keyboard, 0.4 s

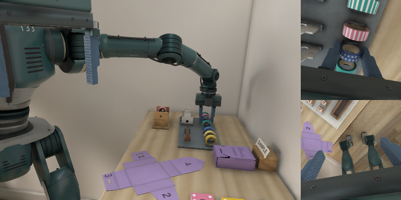R -136 56 292, 0 100 0, -72 0 -70, 110. L 267 348 920, 0 100 0, 99 0 -16, 41. Base. Camera 1186, 0 27 96, 100 -2 0

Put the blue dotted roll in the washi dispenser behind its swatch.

L> a13 r53 w1 x3
